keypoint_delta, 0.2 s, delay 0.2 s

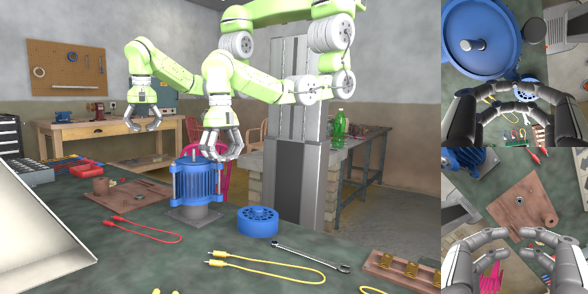R -257 125 951, -2 100 8, -96 0 -28, 14, tips 19 -15 131, 18 15 130, -18 15 130, -18 -15 131. L 7 183 759, 5 100 -7, 83 0 56, 6, tips 18 12 130, 18 -11 131, -18 -5 129, -18 5 129. Base. Camera 356, 0 18 98, 100 -1 0

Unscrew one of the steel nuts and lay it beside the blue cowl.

R500500500504501501495501499t500500500i500500500m500500500r500500500 L503501505488499520529499510t500490494i500516490m500511493r500489493 B500500500
